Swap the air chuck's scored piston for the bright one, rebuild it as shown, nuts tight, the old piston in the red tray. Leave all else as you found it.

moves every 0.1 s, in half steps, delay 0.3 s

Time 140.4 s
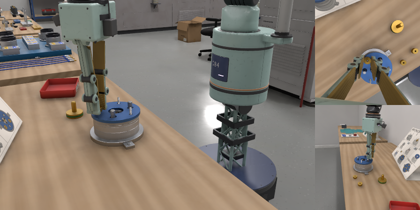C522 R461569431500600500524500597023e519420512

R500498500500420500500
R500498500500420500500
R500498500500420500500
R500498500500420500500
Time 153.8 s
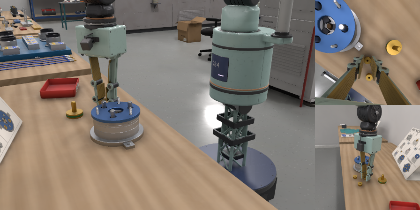C522 R461586469500600500414500552023e511412526

hold
hold
hold
hold
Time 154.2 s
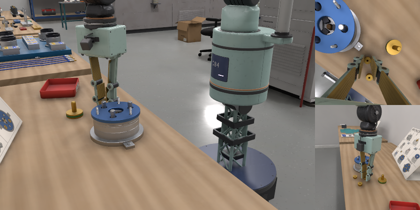C522 R461586469500600500415500552023e511412526

hold
R500488500
R500474500
R500450500
R500432500
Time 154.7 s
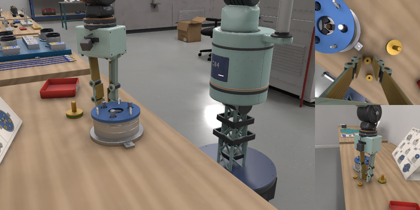C522 R461587469500600500415500552035e511412526

R500416500
R500416500500500500540
R499432497501500498540
R502452492501498498540
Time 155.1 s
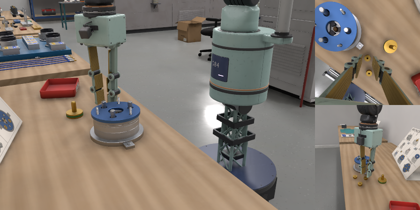C522 R461576469500600500415500552035e515406529

R509480473501488498540
R518494450501476498540
R528502421503466499540
R534504404502460501540
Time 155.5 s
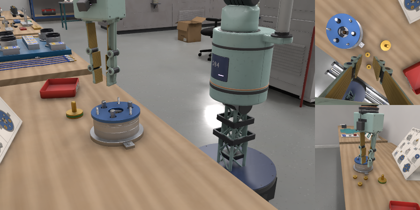C522 R461561468500600499414500552044e519398534

R536502400499458502540
R533502410497460501540
R524508433498470499537
R516512458497480501500
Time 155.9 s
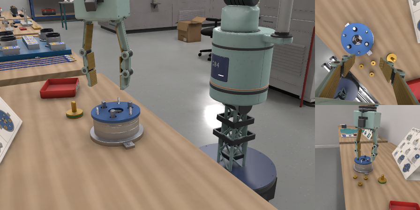C522 R466561452500600501404500529093e523403525

R506510482
R502502497496498500500
hold
hold
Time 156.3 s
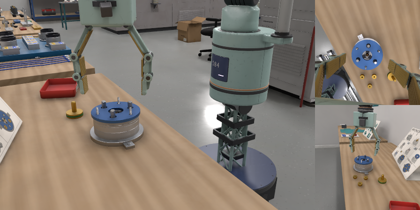C522 R472562437500600502400500506144e526410516

R500514500
R498532499
R498546499
R500546500
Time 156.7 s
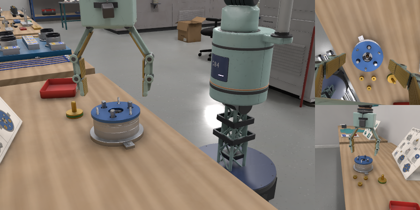C522 R472562437500600500400500505144e526410517

R500534500
R500520500
R502508501
hold
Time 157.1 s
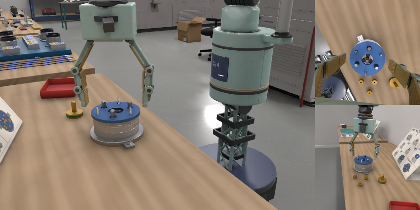C522 R472571437500600500400500505144e524414514

hold
R500500500500500500477
hold
hold
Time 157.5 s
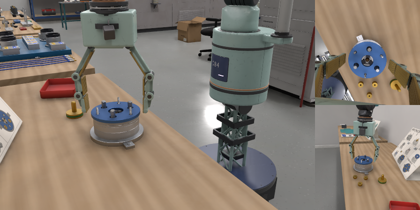C522 R472574436500600500400500505144e524415513

hold
hold
hold
hold
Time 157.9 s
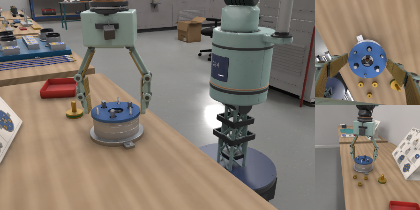C522 R472574436500600500400500505133e524415513

R500502500500500500492
hold
hold
hold
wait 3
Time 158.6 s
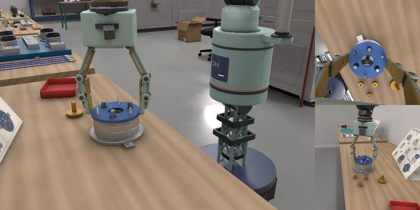C522 R472574436500600500400500505127e524415513

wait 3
R500496500
R500486500
R500468500
R500454500
R500444500
R502446497
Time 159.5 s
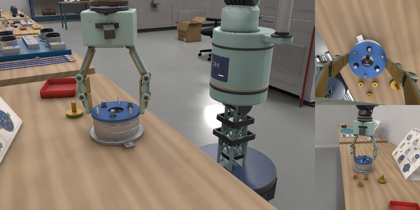C522 R472573437500600500400500505127e524415513

R512464484
R528486465
R548498440
R566500421
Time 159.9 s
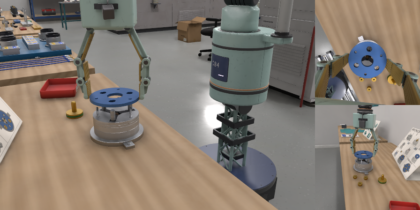C522 R472563436500600499400500505127e526409517

R575500410
R575502410
R569510415
R561526425
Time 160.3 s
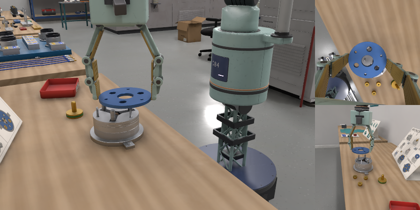C522 R482560424500600501400500505127e532413510

R541554447
R522576471
R509586489
R501580498
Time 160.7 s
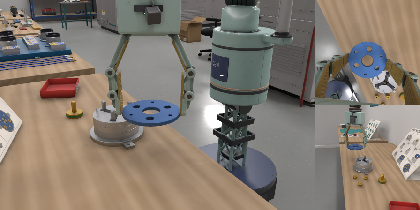C522 R497563406500600502400500505127e541422499

R496568502
R496552502
R498532503
R499518502
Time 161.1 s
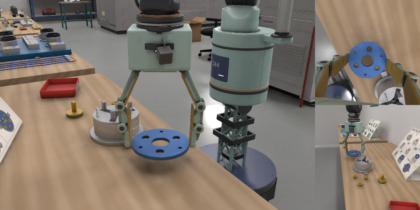C522 R501580401500600501400500505127e541433492

R501508503
hold
hold
hold
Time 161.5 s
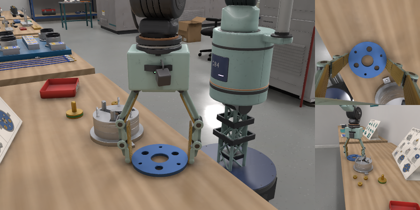C522 R500588402500600500400500505127e539437490

hold
R500498500
hold
hold
hold
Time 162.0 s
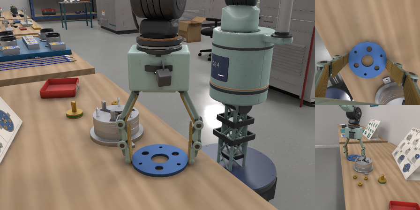C522 R500589402500600500400500505127e539437490

R500500500500500500517
hold
hold
hold
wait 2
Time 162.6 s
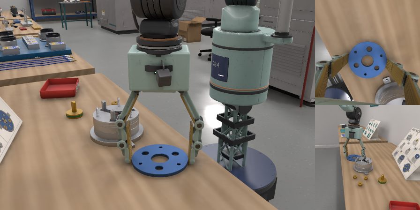C522 R500589402500600500400500505134e539437490

hold
hold
hold
R500498500
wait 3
R500490500
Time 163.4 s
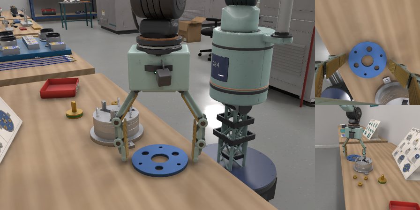C522 R500589402500600500400500505144e539436490

R500476500
R500452500
R500430500
R499416502
R498414503500500500492
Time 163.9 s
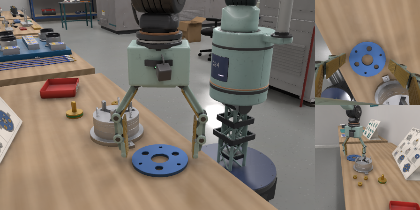C522 R500586402500600500400500505144e540435491

R488424516
R473438533
R453464556
R438486573
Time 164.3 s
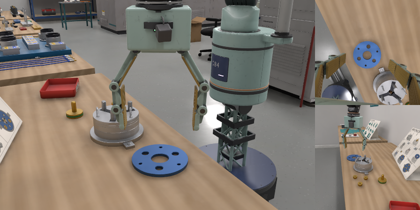C522 R500567402499600499400499505144e542425496

R428498585
R426500589
R433500586503500499500
R438504577
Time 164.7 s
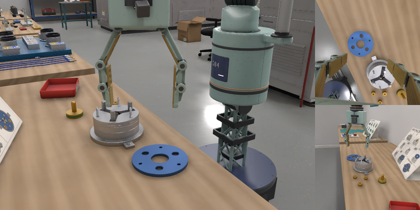C522 R489560416500600499400500505136e537415505

R455510557
R471512534
R487508513
hold
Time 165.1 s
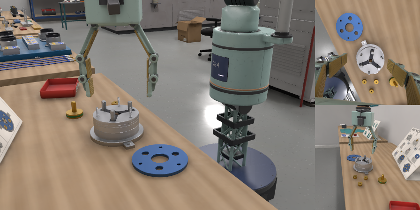C522 R476561432500600498400500505136e528409515

R501500498
hold
hold
hold
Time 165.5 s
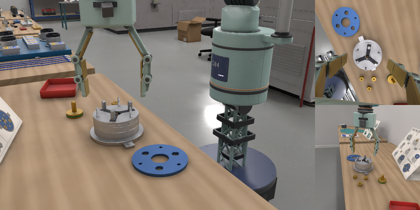C522 R472562437500600499400500505136e526409517

R500512500
R500528500
R500546500
R502556501
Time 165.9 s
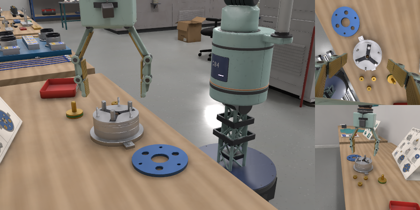C522 R472562436500600500400500505136e526410517

R500552500
R500542500
R500528500
R500516500
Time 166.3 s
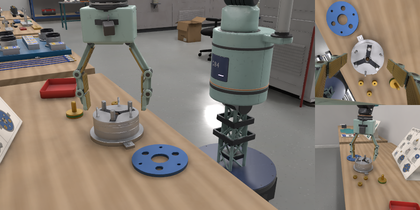C522 R472573436500600500400500505136e524414514

R502504501
hold
R500502500
R500500500500500500477
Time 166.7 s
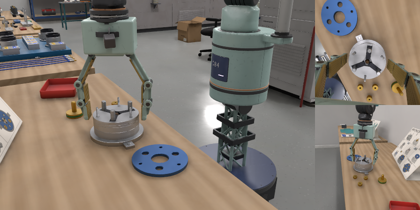C522 R472578437500600500400500505136e523418512

hold
hold
hold
hold
hold
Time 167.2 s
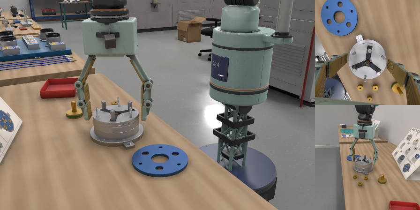C522 R472578437500600500400500505131e523418512

R500500500500500500492
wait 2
R500496500
R500488500
R500474500
R500460500
R500452500
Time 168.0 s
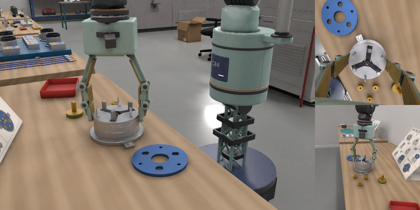C522 R472578437500600500400500505119e523418512

R498446499
R500446500
R500448500
R499456497
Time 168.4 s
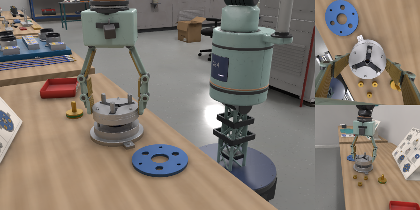C522 R472572437500600500400500505119e524414514

R498460496
R493472484
R488484474
R481496458
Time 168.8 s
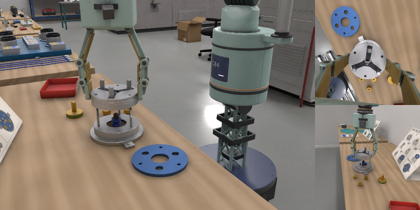C522 R472562436500600500400500505119e526410517

R477496444
R471496431
R468496425
R466496421
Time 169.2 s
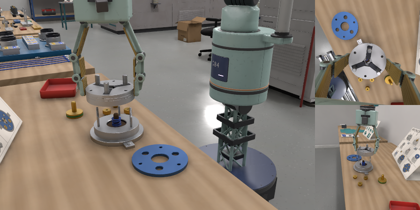C522 R469559431501600501400501505119e525413514

R464500420
R466506424
R468518429
R474536442
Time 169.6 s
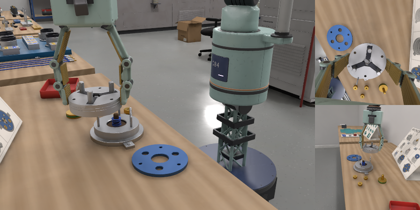C522 R463559415501600502400501505119e521429505

R480550455
R487558471
R493556484
R497554493
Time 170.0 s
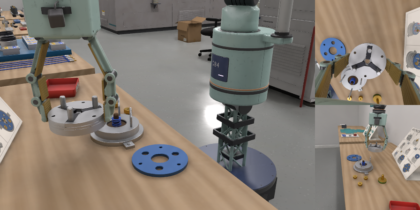C522 R456563400501600502400501505119e517451496

R500550500
R501544503
R501530503
R501516503
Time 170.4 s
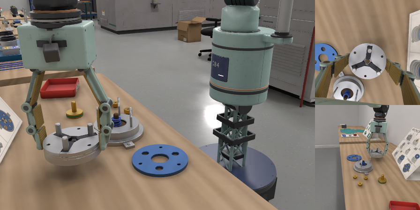C522 R454577395500600500400500505119e515463492

R500510500
R500502500
hold
hold
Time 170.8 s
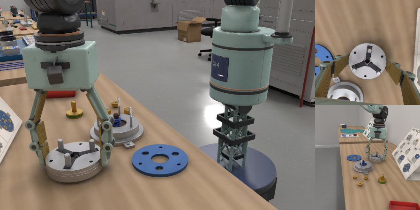C522 R454585396500600500400500505119e514466491

hold
R500494500
hold
hold
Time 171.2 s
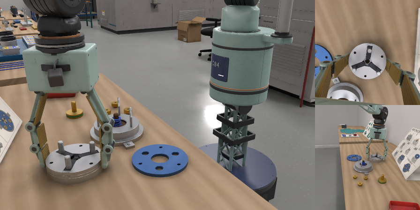C522 R454586396500600500400500505119e514466491

hold
hold
R500500500500500500517
hold
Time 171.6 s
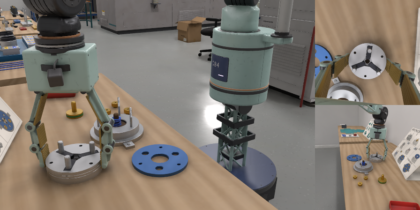C522 R454586396500600500400500505119e514467491

hold
hold
hold
hold
hold
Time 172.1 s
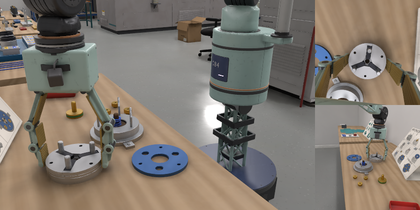C522 R454586396500600500400500505129e514467491

hold
R502490501
R501476503
R499452502
R500434500
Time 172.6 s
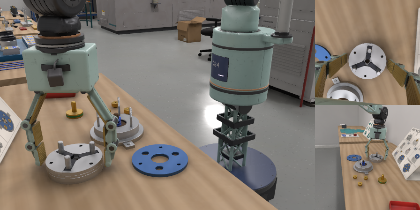C522 R454586396500600500400500505136e514467491

R500416500
R502414504501500498460
R508430521503500499460
R518450541503500499460
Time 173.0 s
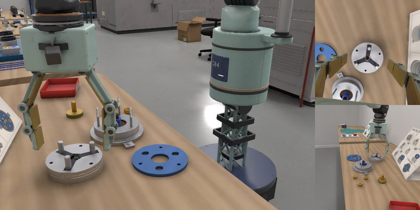C522 R454574396500600499400500505136e515461492

R529470561501500498460
R534488579501500498460
R538496593501500498460
R543498600503500499460
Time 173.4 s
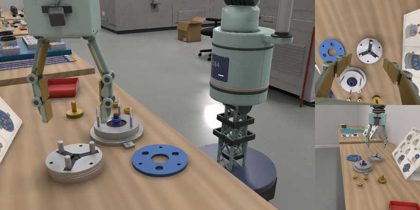C522 R457561402499600499400500505103e518447497

R544498601503500499469
R542500593
R531506572
R521510547
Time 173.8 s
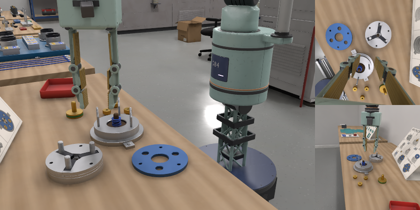C522 R466561422499600498400499505045e523422509

R510512522
hold
hold
hold
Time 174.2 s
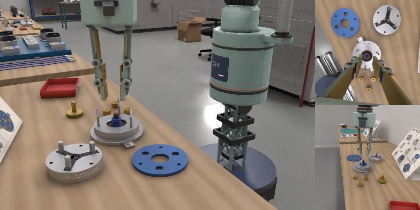C522 R472562436499600498400499505036e526409517

R500512500
R501528498
R501546498
R502556501
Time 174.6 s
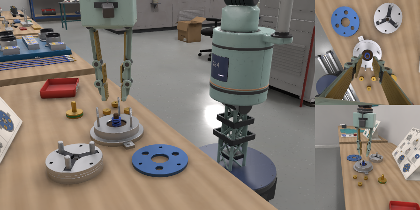C522 R472563437500600500400500505036e526409517

R502554501
R500544500
R500528500
R500516500
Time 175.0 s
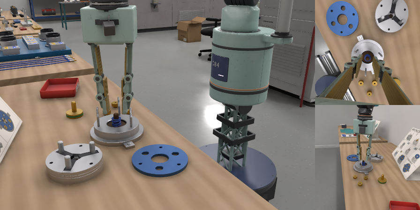C522 R472573437500600500400500505036e524414514

R502506501
hold
hold
R500498500500500500483
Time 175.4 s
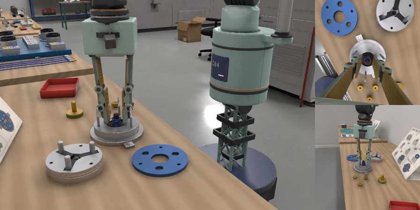C522 R472579437500600500400500505036e523418511

hold
hold
hold
hold
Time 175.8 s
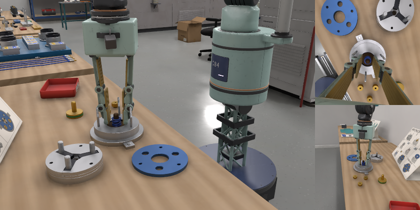C522 R472579436500600500400500505036e523418511

hold
hold
R500500500500500500494
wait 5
R500492500
R500480500
R500460500
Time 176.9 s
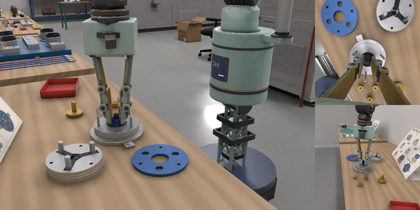C522 R472579437500600500400500505023e523418511

R500442500
R500432500
R498430499
R492448502
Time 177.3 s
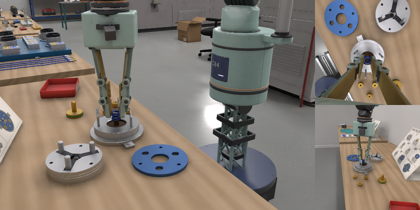C522 R472572436499600500400500505023e524415513

R481470505
R453488509
R423498517
R396508522
